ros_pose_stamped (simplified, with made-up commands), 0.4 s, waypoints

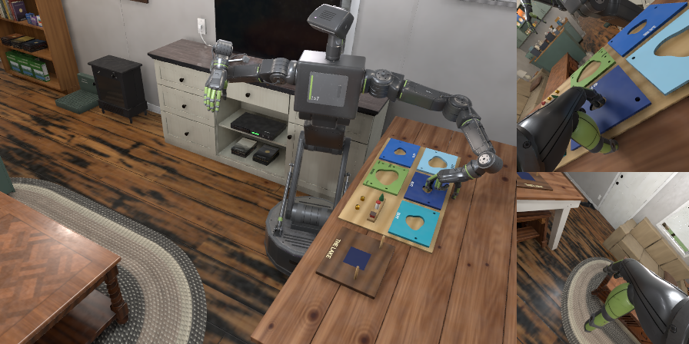R 300 -418 1089, 0 0 -100, 100 0 0, 96, tips 15 -12 123, 21 106 124, 4 106 125, -13 107 122, -28 104 102. L 343 517 862, -1 -4 -100, 26 96 -4, 78, tips 15 -1 124, 24 -93 126, 6 -93 125, -10 -40 66, -21 -39 60. Base. Camera 1731 111 1829, -79 -20 -58, -26 97 2
right_pose: {position: {x: 0.2998, y: -0.4181, z: 1.0892}, orientation: {x: -0.707, y: -0.707, z: 0.000, w: 0.000}}
right_gripper: {position: 0.0960}
right_thumb: {thumb_x: 0.0149, thumb_y: -0.0120, thumb_z: 0.1231}
right_index: {index_x: 0.0211, index_y: 0.1056, index_z: 0.1242}
right_middle: {middle_x: 0.0039, middle_y: 0.1063, middle_z: 0.1253}
right_ring: {ring_x: -0.0126, ring_y: 0.1067, ring_z: 0.1216}
right_little: {little_x: -0.0282, little_y: 0.1043, little_z: 0.1022}
left_pose: {position: {x: 0.3428, y: 0.5171, z: 0.8615}, orientation: {x: -0.133, y: -0.991, z: 0.022, w: 0.001}}
left_gripper: {position: 0.0776}
left_thumb: {thumb_x: 0.0150, thumb_y: -0.0006, thumb_z: 0.1241}
left_index: {index_x: 0.0238, index_y: -0.0929, index_z: 0.1255}
left_middle: {middle_x: 0.0059, middle_y: -0.0934, middle_z: 0.1252}
left_ring: {ring_x: -0.0099, ring_y: -0.0399, ring_z: 0.0664}
left_little: {little_x: -0.0214, little_y: -0.0392, little_z: 0.0595}
base: {forward: 0.0000, left: 0.0000, turn_left: 0.000}

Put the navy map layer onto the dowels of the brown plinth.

right_pose: {position: {x: 0.2997, y: -0.4187, z: 1.0891}, orientation: {x: -0.707, y: -0.708, z: 0.000, w: 0.001}}
left_pose: {position: {x: 0.3428, y: 0.5213, z: 0.8608}, orientation: {x: -0.133, y: -0.991, z: 0.020, w: 0.001}}
left_gripper: {position: 0.0646}
left_thumb: {thumb_x: 0.0150, thumb_y: -0.0066, thumb_z: 0.1241}
left_index: {index_x: 0.0238, index_y: -0.0844, index_z: 0.1255}
left_middle: {middle_x: 0.0066, middle_y: -0.0887, middle_z: 0.1250}
left_ring: {ring_x: -0.0099, ring_y: -0.0402, ring_z: 0.0664}
left_little: {little_x: -0.0212, little_y: -0.0392, little_z: 0.0600}
